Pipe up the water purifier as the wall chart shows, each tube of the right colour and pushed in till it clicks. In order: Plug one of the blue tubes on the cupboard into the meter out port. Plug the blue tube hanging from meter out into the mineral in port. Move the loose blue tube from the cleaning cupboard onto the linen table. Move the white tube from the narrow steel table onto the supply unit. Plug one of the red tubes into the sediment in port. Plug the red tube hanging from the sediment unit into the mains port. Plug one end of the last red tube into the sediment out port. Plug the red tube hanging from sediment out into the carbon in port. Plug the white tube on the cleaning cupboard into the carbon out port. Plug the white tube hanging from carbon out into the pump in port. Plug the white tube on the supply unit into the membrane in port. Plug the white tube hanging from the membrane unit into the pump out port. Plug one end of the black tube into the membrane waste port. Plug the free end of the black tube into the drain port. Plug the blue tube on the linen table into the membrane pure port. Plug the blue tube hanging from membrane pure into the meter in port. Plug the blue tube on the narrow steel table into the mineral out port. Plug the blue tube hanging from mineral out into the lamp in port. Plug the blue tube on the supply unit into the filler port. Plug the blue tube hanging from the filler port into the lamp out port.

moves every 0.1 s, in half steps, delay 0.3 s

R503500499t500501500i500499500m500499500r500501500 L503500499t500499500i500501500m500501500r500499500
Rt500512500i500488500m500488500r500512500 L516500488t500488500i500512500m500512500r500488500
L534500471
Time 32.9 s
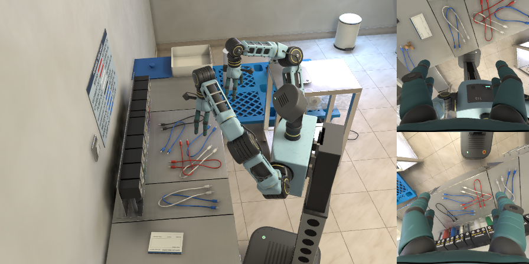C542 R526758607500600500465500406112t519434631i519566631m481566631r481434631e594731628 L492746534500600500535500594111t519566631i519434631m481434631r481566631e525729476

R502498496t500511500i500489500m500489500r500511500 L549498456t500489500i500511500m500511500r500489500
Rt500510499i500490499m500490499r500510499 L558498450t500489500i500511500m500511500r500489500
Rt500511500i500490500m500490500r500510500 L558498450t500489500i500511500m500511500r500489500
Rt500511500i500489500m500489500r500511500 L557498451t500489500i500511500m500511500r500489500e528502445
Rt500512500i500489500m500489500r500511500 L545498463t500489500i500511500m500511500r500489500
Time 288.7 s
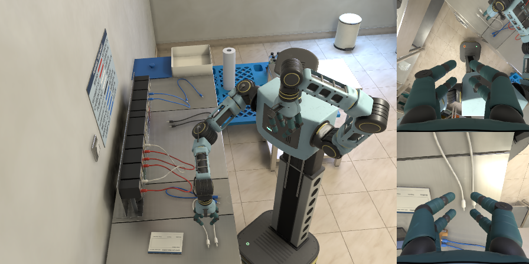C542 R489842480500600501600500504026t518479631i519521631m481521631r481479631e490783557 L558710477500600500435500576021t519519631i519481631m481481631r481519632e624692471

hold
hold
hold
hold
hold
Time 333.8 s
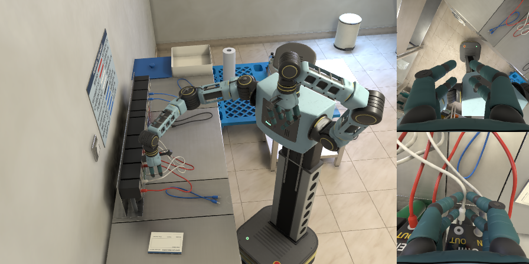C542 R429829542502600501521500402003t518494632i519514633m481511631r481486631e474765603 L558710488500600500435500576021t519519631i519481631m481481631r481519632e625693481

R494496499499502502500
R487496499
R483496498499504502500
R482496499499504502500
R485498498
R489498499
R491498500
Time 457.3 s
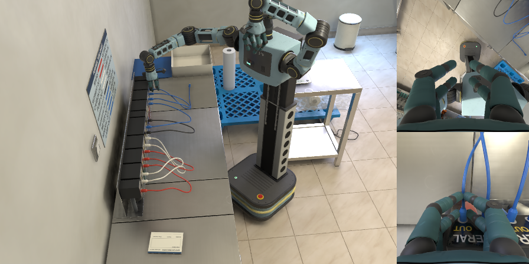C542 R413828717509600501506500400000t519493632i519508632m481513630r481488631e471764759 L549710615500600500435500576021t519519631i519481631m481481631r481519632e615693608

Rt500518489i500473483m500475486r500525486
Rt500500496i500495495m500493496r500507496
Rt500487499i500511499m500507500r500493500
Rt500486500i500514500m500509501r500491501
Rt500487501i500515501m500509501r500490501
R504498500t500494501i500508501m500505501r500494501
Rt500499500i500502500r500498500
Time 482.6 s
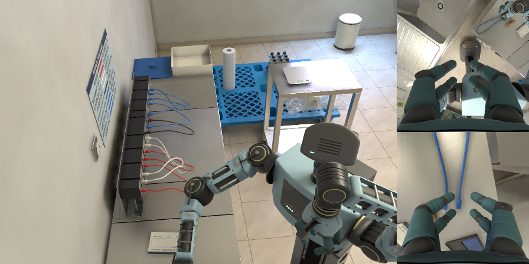C542 R468850400500600500467500405026t518478631i519521631m481521631r481479631e483783474 L559710372500600500436500577021t519519631i519481631m481481631r481519632e625693364

R500554509500506500500
R500552504
R501534503
R502516501
hold
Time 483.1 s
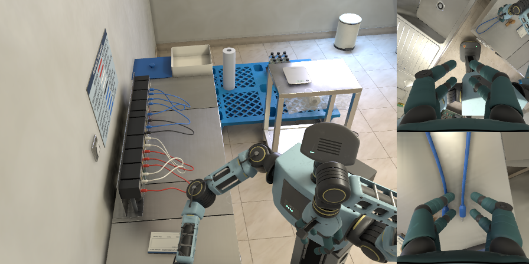C542 R467861403500600500461501408026t518478631i519521631m481521631r481479631e485787475 L559710372500600500436500577021t519519631i519481631m481481631r481519632e625693364

hold
Ri500499500m500499500r500501500
Rt500507501i500493501m500493501r500507501
Rt501510500i500494501m500490498r500510498
Ri500494501
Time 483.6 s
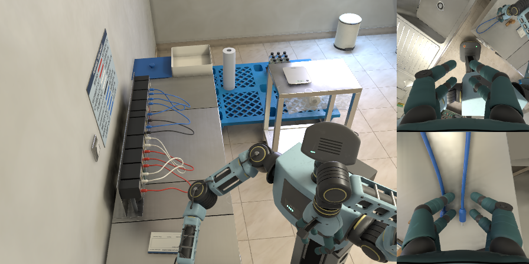C542 R467864403500600500460500408026t518479631i519521631m481520631r481479631e486788474 L559710372500600500436500577021t519519631i519481631m481481631r481519632e625693364

Ri500494501m500493498r500506498
Rt500502500i500494501r500504499
Ri500494500m500495499r500505499
Rm500494499r500506499
hold
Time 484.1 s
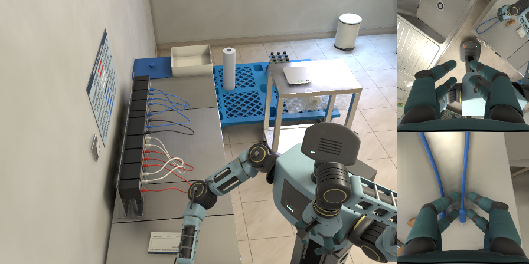C542 R467864402500600499460499408011t519488631i519515632m481513630r481486630e486788474 L559710372500600500436500577021t519519631i519481631m481481631r481519632e625693364

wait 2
Rt500505500i500493499m500501500r500499500
hold
Rt500505500
Rt500505500i500494499
Rt500505500i500494499
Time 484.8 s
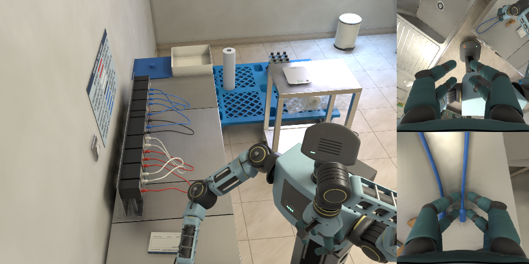C542 R467863402500600499460499408009t519489631i519514632m481513631r481486631e486788474 L559710372500600500436500577021t519519631i519481631m481481631r481519632e625693364

Rt500506500
R502508505t500506499i500493499
R502508505502500501500i500492499
Rt500503499i500496499
R501510503t500508496i500488495m500492497r500508497
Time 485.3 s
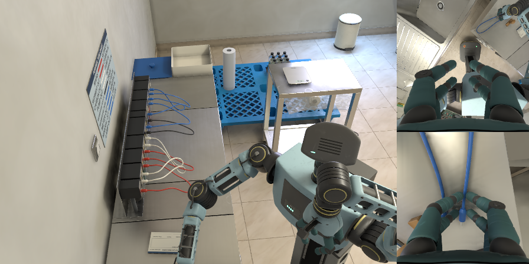C542 R467863402500600499460499408002t519494632i519513632m481515631r481485631e486788474 L560710372500600500436500577021t519519631i519481631m481481631r481519632e625693364

Rt500513493i500481491m500485494r500515494
Rt500516491i500476488m500480491r500519491
Rr500518492
hold
hold
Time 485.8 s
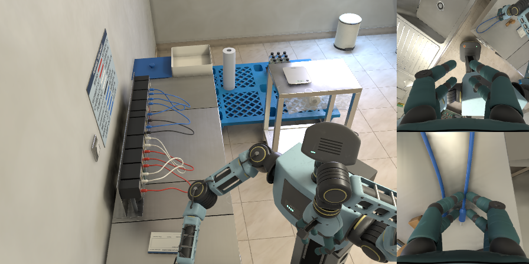C542 R467863402500600499460499408002t519495632i519513632m481513631r481487630e486788474 L560710372500600500436500577021t519519631i519481631m481481631r481519632e625693364

R505470498502496501500
R511430492502492501500
R521384479501488503500
R532360472503484504500e478450486
R539348462503472506500e481442469
